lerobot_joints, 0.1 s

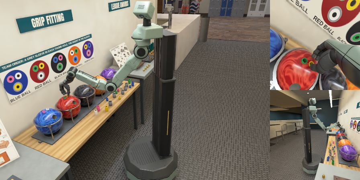R joints 19 35 86 -17 -88 25, 723 -262 243, -1 0 -100, 67 -74 0, 26, tips 19 33 149, 31 78 150, 9 78 150, -13 50 75. Torso joints 660. Base. Camera 552 1426 1100, -24 -85 -48, -96 29 -4
{"j1.pos": 18.5, "j2.pos": 35.0, "j3.pos": 85.7, "j4.pos": -17.3, "j5.pos": -87.8, "j6.pos": 24.5, "grip.pos": 22, "thumb_x.pos": 19.1, "thumb_y.pos": 33.5, "thumb_z.pos": 148.9, "index_x.pos": 30.8, "index_y.pos": 78.0, "index_z.pos": 149.7, "middle_x.pos": 8.5, "middle_y.pos": 78.3, "middle_z.pos": 149.7, "ring_x.pos": -13.3, "ring_y.pos": 49.7, "ring_z.pos": 75.3, "t1.pos": 659.7, "forward.pos": 0.0, "left.pos": 0.0, "turn_left.pos": 0.0}

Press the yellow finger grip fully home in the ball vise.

{"j1.pos": 18.6, "j2.pos": 34.9, "j3.pos": 85.0, "j4.pos": -17.3, "j5.pos": -86.9, "j6.pos": 24.7, "grip.pos": 22, "thumb_x.pos": 18.5, "thumb_y.pos": 33.2, "thumb_z.pos": 148.9, "index_x.pos": 30.8, "index_y.pos": 77.8, "index_z.pos": 149.7, "middle_x.pos": 8.5, "middle_y.pos": 78.4, "middle_z.pos": 149.7, "ring_x.pos": -13.4, "ring_y.pos": 48.4, "ring_z.pos": 78.5, "t1.pos": 659.6, "forward.pos": 0.0, "left.pos": 0.0, "turn_left.pos": 0.0}
